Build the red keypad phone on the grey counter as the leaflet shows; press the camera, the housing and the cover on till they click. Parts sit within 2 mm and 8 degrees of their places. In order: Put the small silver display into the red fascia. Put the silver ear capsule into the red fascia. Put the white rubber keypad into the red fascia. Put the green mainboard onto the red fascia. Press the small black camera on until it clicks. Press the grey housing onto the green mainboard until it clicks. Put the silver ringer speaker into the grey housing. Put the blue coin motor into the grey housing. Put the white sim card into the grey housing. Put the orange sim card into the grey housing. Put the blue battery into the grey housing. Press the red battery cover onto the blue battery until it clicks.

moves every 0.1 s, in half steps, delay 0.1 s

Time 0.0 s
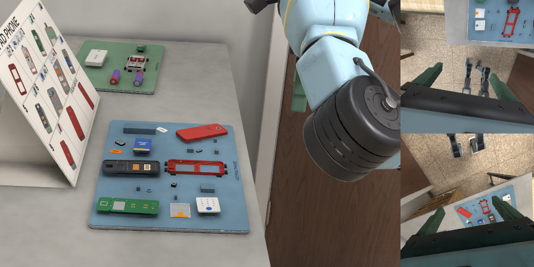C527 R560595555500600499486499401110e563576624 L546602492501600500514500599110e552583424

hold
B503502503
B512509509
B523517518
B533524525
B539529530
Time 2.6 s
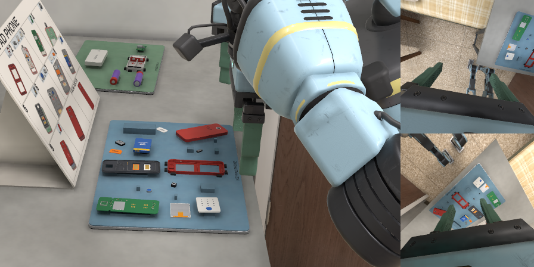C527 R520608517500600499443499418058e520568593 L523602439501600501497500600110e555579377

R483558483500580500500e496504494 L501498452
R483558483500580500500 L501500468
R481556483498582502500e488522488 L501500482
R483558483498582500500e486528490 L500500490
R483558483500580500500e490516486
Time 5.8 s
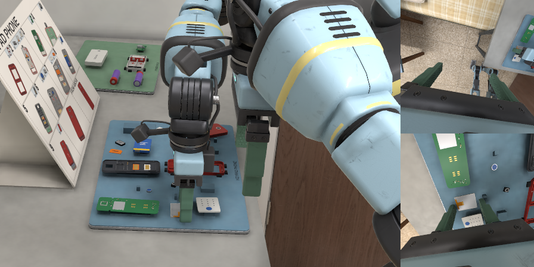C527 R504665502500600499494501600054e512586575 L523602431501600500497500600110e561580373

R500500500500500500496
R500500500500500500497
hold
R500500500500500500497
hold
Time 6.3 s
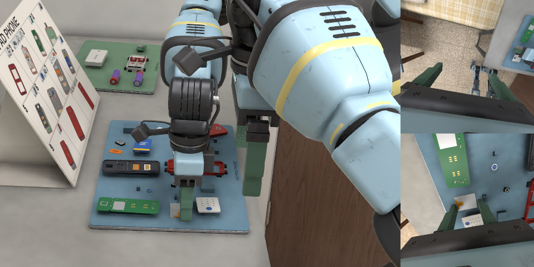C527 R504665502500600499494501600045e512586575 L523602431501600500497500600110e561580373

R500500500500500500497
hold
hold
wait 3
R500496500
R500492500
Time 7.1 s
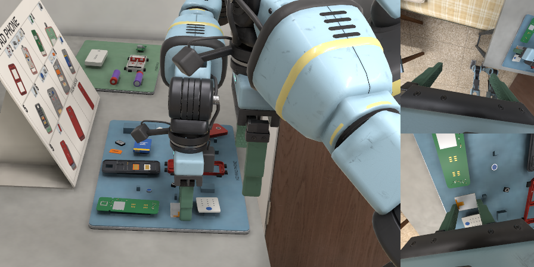C527 R504665502500600499494501600044e512586576 L523602431501600500497500600110e561580373

R500486500
R500480500500498500500
R500476504500494500500
R500476512500486500500
R499482526500472500500
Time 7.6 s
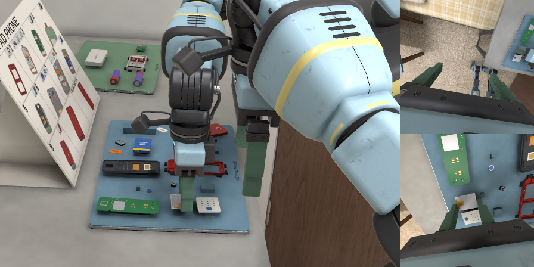C527 R504659503500600499489501599044e513583578 L523602431501600501497500600110e561580373

R499490540500456500500
R498496556500440500500
R500498566500430500500e512496564
R500500570500424500500
R498500572500420500500
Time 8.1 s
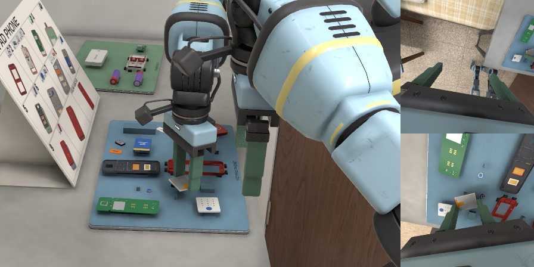C527 R503657519500600499436500577044e515583593 L523602431501600501497499600110e561580373

R500502572500420498500
R500500570500422498500
R498502568500424500500e526504561
R498504562500432500500e526502555
R501510548500448500500e521506541
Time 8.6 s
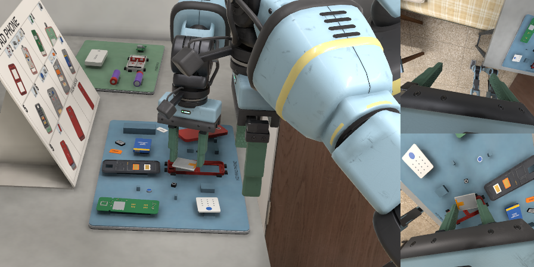C527 R503658538500600499401500516044e522585611 L523602431501600501497499600110e561580373

R501518534500462500500
R499516518500478500500
R498510508500490500500
R500504502
hold
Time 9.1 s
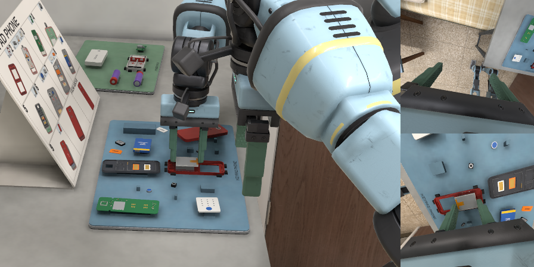C527 R503661543500600499400500496044e524587615 L523602431501600501497500600110e561580373

hold
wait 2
R498506502502500500500
R496510502504500502500
R496510502
R500508500
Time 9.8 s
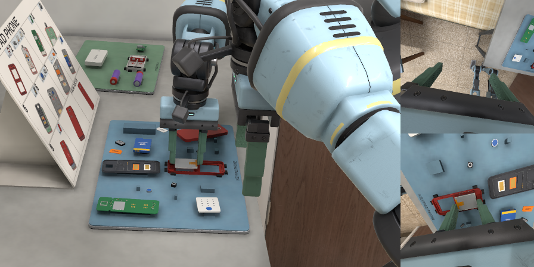C527 R502663543499600501400499496044e524587614 L523602431501600500497500600110e561580373

R500506500
hold
hold
R500500500500500500503
hold
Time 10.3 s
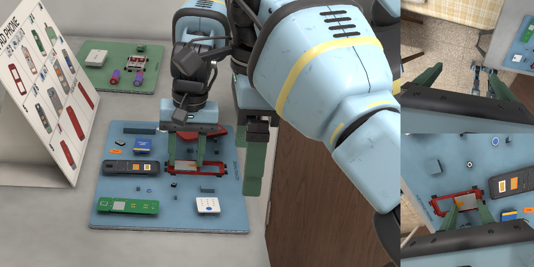C527 R502664543499600501400499496046e524588614 L523602431501600500497500600110e561580373

hold
R500500500
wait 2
R500492500
R500484500
R502476504500506500500
R504476510500514500500
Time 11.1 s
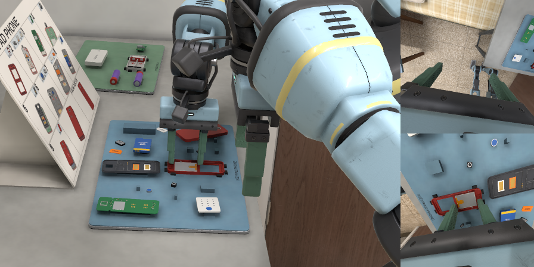C527 R502661543499600501400499497047e524587615 L523602431501600500497500600110e561580373

R507480520500528500500
R513488528500544500468
R519496539500558500500e527492537
R521500545500568500500e531494539
R521502545500570500500e533500541
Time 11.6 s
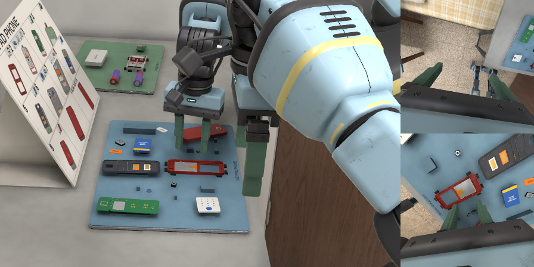C527 R506658551499600501407499536026e530585623 L523602431501600501497499600110e561580373

R521504543500566500500e533504539
R517506535500552500500e527506531
R511508524500536500500e519504521
R506508514500522500500
R502504506500510500500
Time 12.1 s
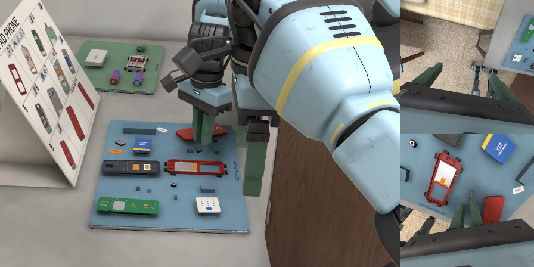C527 R510659560499600500435500576015e537586631 L523602431501600500497500600110e561580373

R502502502
hold
R500502500500500500500
hold
R500500500
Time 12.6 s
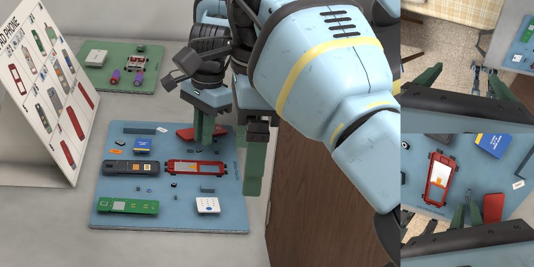C527 R510660561500600500437500578015e537586631 L523602431501600500497500600110e561580373

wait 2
R500512500500494500497
R498522502500490500496
R498522502502492500500
R500516500
R500510500
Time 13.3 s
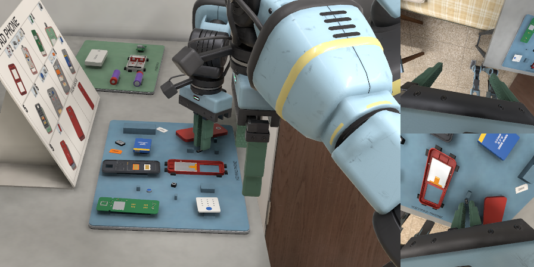C527 R510664561500600501433499574011e536588630 L523602431501600500497500600110e561580373

R500506500
hold
hold
R500500500498500500497
hold
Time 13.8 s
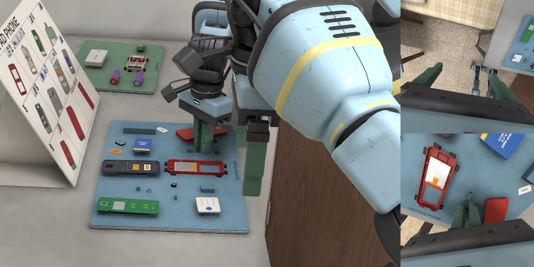C527 R510665561499600501433499574010e536589630 L523602431501600500497500600110e561580373

R500500500500500498497
hold
hold
R500500502500500502508
hold
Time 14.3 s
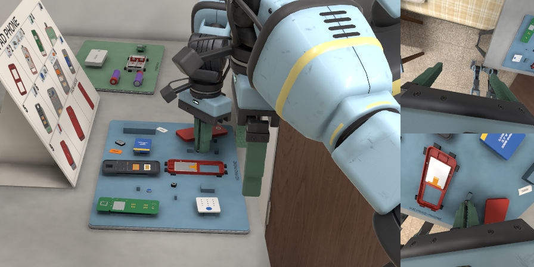C527 R510665561500600500433500574005e536589630 L523602431501600500497500600110e561580373

R500500500500500500500
hold
hold
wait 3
R500498500
R500494500
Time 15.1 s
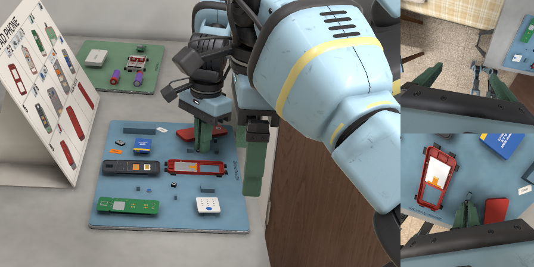C527 R510665561500600500433500574006e536589630 L523602431501600500497500600110e561580373

R500486500
R500478500
R496474496500494500500
R492476490500486500500
R483484479500474500500
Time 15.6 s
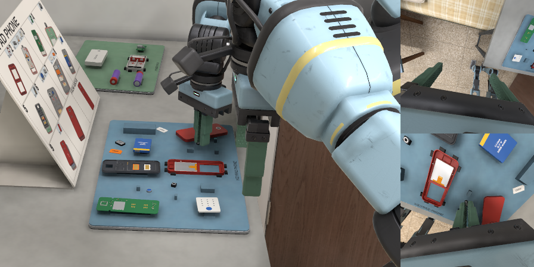C527 R510659560500600500429500571006e536586630 L523602431501600500497500600110e561580373

R475490469500460500500
R467496459500446500500e465490459
R461498453500436500500e462490451
R462502451500434500500
R465504453500438500500
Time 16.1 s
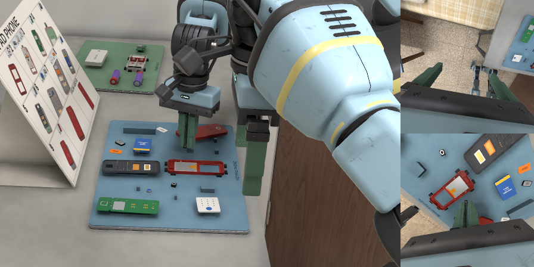C527 R501658549500600501404499527006e527585619 L523602431501600500497500600110e561580373

R471508463500450500500
R479514475500466500500
R488512486498480500500
R494506494498490500500
R498502498
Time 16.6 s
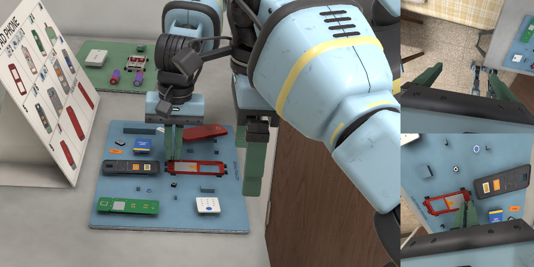C527 R496660542500600500400500497006e523587612 L523602431501600500497500600110e561580373

hold
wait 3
R500506500
R498512500500502502500
R498512500
R500510500
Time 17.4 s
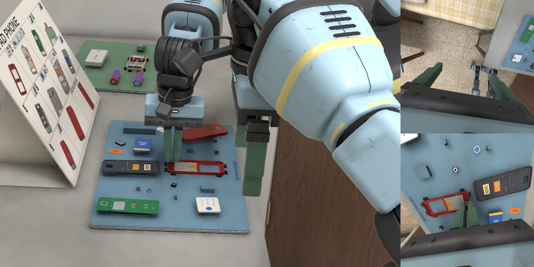C527 R495662542499600500400499497006e522588612 L523602431501600500497500600110e561580373

hold
hold
hold
R500500500500500500514
R500500500500500500507
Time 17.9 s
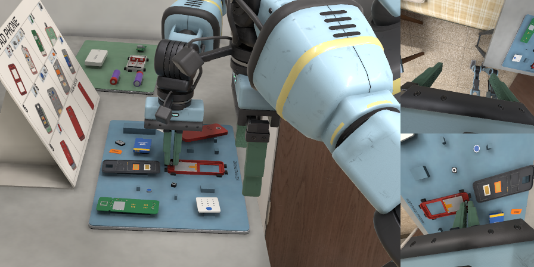C527 R495663542499600500400499498011e522589612 L523602431501600500497500600110e561580373

hold
R500500500500500500497
hold
R500500500500500500497
hold
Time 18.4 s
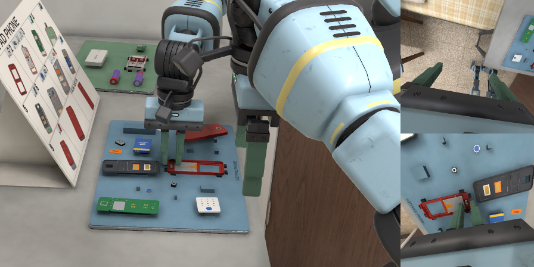C527 R495663542499600500400499498013e522589612 L523602431501600500497500600110e561580373

hold
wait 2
R500492500
R502484498
R504480494
R506478486
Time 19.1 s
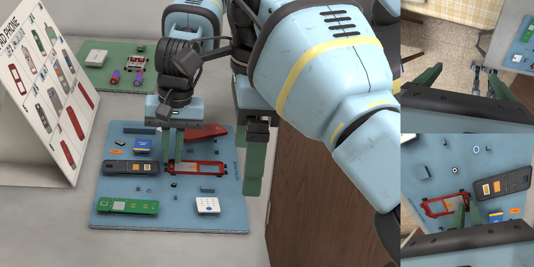C527 R495661542499600500400499498013e523587612 L523602431501600500497500600110e561580373

R515484468500498500500e491484478
R523492453500496500540e483486461
R530496437500496500540e478494449
R534498425500496500534e474496435
R539500417500496500500e474496429
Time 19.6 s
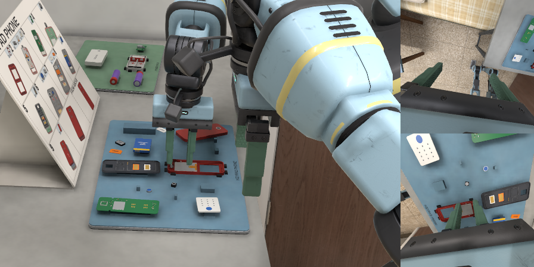C527 R501658530499600500400499495041e518585601 L523602431501600500497500600110e561580373

R541498415500494500500e476498423
R538498421e480500423
R534498431500496500500e488498436
R528498445498496500500e492500446
R519498463e495502466
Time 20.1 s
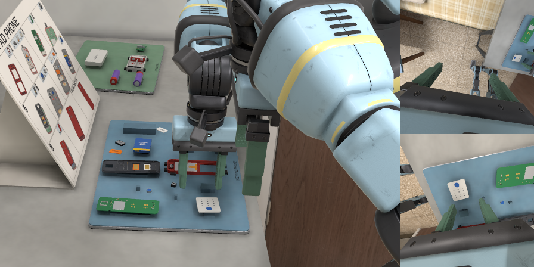C527 R512658508499600501400499490054e513584582 L523603431501600500497500600110e561581373

R509496476498498500500e499494480
R506502490e498504490
Re500500496
R500500500
hold
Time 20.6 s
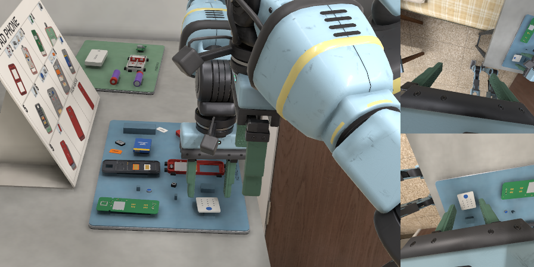C527 R514657504499600500401499489054e513584579 L523602431501600500497500600110e561580373

hold
hold
R500512500500500500496
R500524500
R500522500
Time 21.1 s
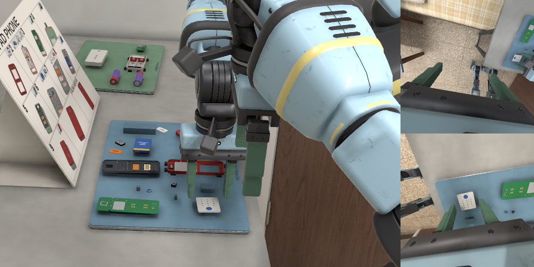C527 R514659504499600500401499489050e512585579 L523602431501600500497500600110e561580373

R500516500
R500510500
hold
R500502500
R500500500502500500491
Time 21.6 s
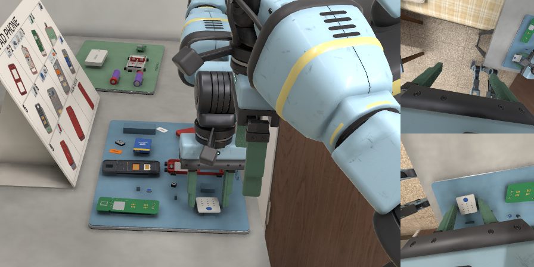C527 R514662504499600500401499489050e512587579 L523602431501600500497500600110e561580373

hold
hold
hold
R500500500500500500497
hold
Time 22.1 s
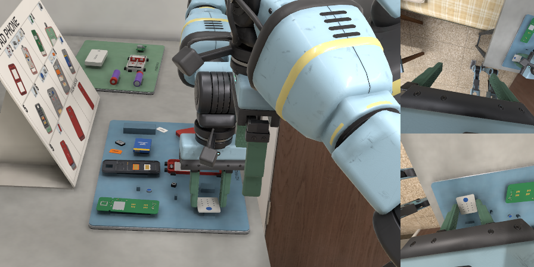C527 R514662504499600501401499489040e512586578 L523602431501600500497500600110e561580373

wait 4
R500498500
R500494500
R500486500
R500480500
R500482504500506500500
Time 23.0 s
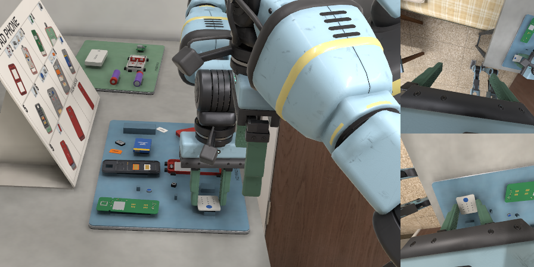C527 R514660504499600501401499489040e512585578 L523602431501600500497500600110e561580373

R500490512500514500500
R501496526500530500500
R501498538500546500500
R500500550500562500500e510486550
R500500558500574500500
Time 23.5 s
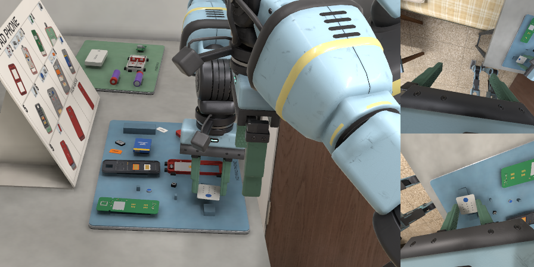C527 R514658511499600500402499518040e514583587 L523602431501600501497499600110e561581373

R502500564500582500500
R502500566500584500500
R502500568500584500500
R502500566500584500500e526490563
R502502562502580500500e526488557
